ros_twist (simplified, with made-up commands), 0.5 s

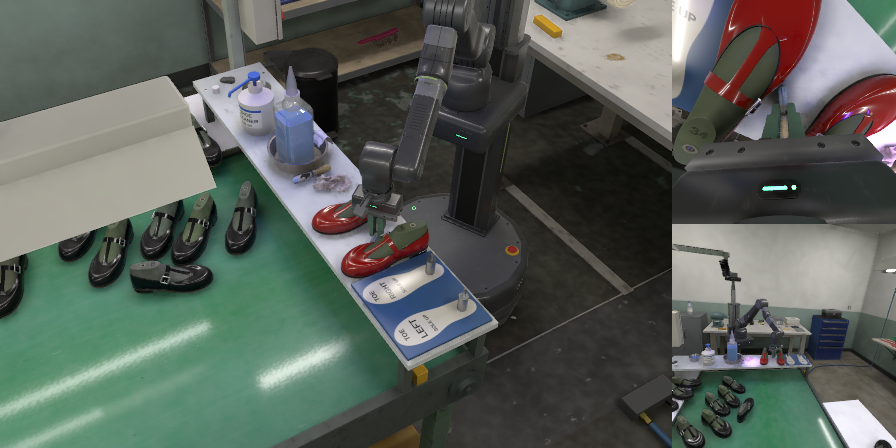R 658 79 27, -4 0 -100, 20 -98 0, 9. Base. Camera 1738 715 1243, -59 -42 -69, -57 82 -1

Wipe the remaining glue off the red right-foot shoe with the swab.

twist: {linear: {x: 0.030, y: -0.013, z: 0.000}, angular: {x: 0.00, y: 0.00, z: 0.00}}
gripper: {position: 0.000}
cmd_vel: {linear: {x: 0.000, y: 0.000}, angular: {z: 0.000}}
